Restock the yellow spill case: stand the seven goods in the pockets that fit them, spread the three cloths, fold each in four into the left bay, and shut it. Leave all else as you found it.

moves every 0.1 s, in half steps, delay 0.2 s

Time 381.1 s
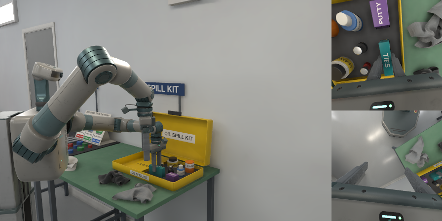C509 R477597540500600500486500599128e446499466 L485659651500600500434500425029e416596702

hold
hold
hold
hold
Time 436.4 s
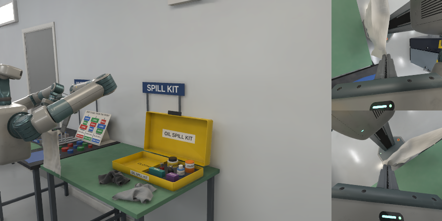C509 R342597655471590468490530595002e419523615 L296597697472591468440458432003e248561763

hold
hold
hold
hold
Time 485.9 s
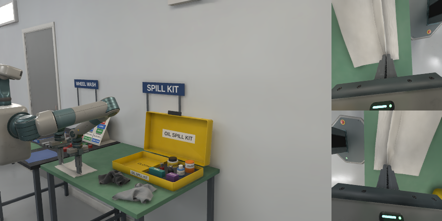C509 R357670676500600500569500572002e418556639 L311670720500600500431500428002e237601759

R548430550510500490500e499442482 L548428550510500493500
R556424559514500488500e499442477 L556424559513500489500
R561424562515500486500e501448476 L560424564515500486500
R564428565515500486500e498454479 L563428566515500486500
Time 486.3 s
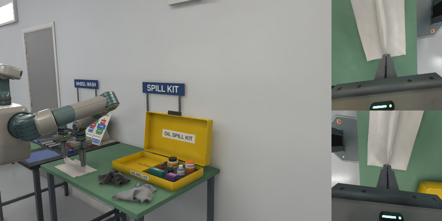C509 R364659683503600503569495572002e418548636 L318659727503600504431505428002e239595761

R564442565514500488500e495464486 L563440566515500486500
R563456566514500488500 L562456568514500488500
R561476562513500489500 L560474564513500489500
R558490560513500489500 L557490562513500489500
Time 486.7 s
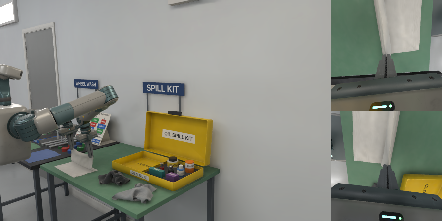C509 R374648693510599511569485571002e418540632 L328648738510599511431515429002e243588762

R556506559512500491500 L556504559512500491500
R555518558512500491500 L555516558512500491500
R555530558510500490500 L555530558512500491500
R556540556510500490500e498538523 L555540558512500491500
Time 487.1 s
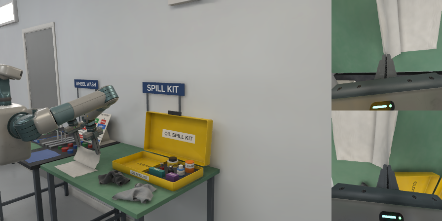C509 R384647704515597517568477570002e418539632 L338647748515597517432523430002e246587762

R556546556509500492500e497542525 L555548558510500490500
R556550556510500493500e497546525 L553550559509500492500
R555550558510500493500 L553550556509500492500
R554550555510500493500 L551548555509500492500
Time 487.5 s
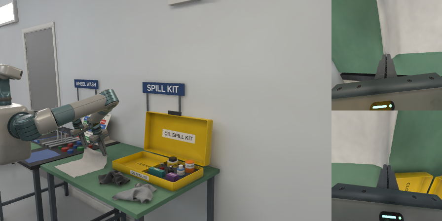C509 R393654713520596521566471569002e418545635 L347654758520596522434530431002e250591762

R547544547508500493500 L546544549508500493500
R537540537 L538540540
R524532525500500500500 L524534525500500500500
R513530512496500505500 L513530512496500505500
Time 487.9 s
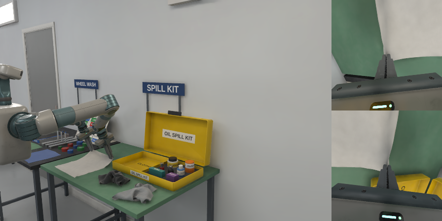C509 R402662722523594525565466567002e417553639 L356662767523594526435535432002e255595760

R505526504492500507500 L505526504492500507500
R501526498490500510500 L500524500490500510500
R500522497490500510500 L498522496488500509500
R496518495489500512500 L498516493487500511500e525498496
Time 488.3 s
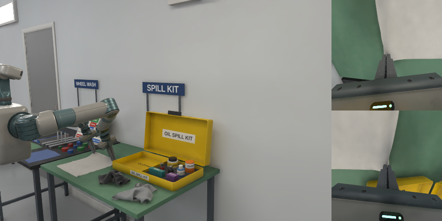C509 R404668725521595523566469568002e416558641 L358667770521595523434531432002e259598759

R494512491487500511500 L494512491487500511500
R493508490487500511500 L493508490487500511500
R493506490487500511500 L493506490487500511500
R491506488487500511500 L493504490489500512500
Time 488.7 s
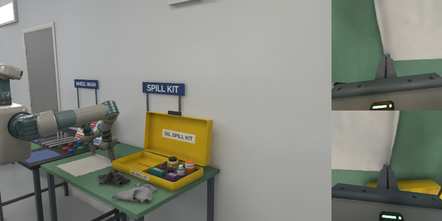C509 R404671724515598516568478570002e416562642 L357671769515598516432522430002e262598759

R493504490487500511500 L493504490489500512500
R491504488489500512500 L491504488489500512500
R493504490489500512500 L491504488487500511500
R491504488489500512500 L491504488487500511500
